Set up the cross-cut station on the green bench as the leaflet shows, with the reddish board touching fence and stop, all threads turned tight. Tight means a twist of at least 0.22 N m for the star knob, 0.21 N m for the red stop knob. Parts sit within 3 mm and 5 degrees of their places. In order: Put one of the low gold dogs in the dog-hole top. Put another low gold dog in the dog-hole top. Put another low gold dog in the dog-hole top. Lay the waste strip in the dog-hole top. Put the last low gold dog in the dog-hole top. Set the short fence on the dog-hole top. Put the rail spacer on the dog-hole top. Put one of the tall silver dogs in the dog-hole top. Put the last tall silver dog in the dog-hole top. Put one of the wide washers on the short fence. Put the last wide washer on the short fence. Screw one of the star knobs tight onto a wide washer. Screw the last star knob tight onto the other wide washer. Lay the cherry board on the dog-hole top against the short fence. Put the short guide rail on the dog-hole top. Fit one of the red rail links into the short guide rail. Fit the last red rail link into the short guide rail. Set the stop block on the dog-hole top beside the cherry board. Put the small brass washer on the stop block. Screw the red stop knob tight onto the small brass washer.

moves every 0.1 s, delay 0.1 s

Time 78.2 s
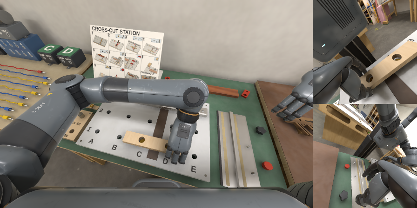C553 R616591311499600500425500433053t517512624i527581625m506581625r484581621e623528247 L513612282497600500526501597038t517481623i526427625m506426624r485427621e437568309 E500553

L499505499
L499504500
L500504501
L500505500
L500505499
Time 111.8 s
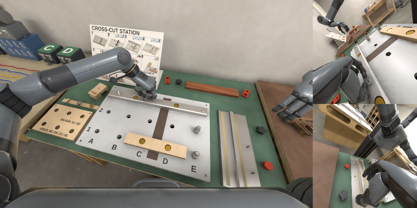C553 R616591311499600500425500433053t517512624i527581625m506581625r484581621e623527247 L488616344503600500403502525004t517470608i525444609m506456568r487459561e399563294 E500553

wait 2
Li500502499m500500501
Lt500500499i500498499m500500502r500500502
Lt500504500i501492500m500500505r500501504
L500498500t500508501i501487500m500500505r500501505
L497486500t500508500m500500505r500501504
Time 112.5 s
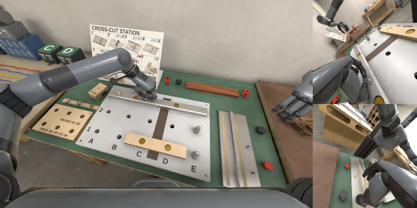C553 R616591311499600500425500433053t517512624i527581625m506581625r484581621e623527247 L488617344503600500403502525005t517470607i525441609m506456570r487459563e399564294 E500553

L490474500t500505500
L471476501m500500501
L452483502i500499500
L442492502e476489477
L439497503499500501500e479488478
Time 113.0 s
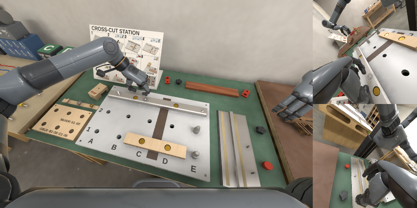C553 R616591311499600500425499433053t517512624i527581625m506581625r484581621e623527247 L476607345503600501403502525018t517478608i526430609m506456575r487460567e392559289 E500553

L439501503e482489479
L439504503
L439506503
L440508503499500501500
L440510503
